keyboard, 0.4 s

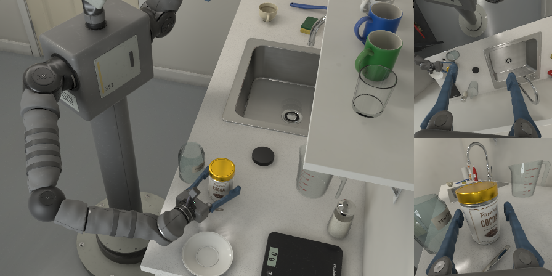R 68 1213 939, 65 9 75, 76 0 -65, 104. L 54 738 1283, 0 100 0, 65 0 76, 124. Camera 1276, 1 73 68, 100 -2 0

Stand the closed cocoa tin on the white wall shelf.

R> w1 x38
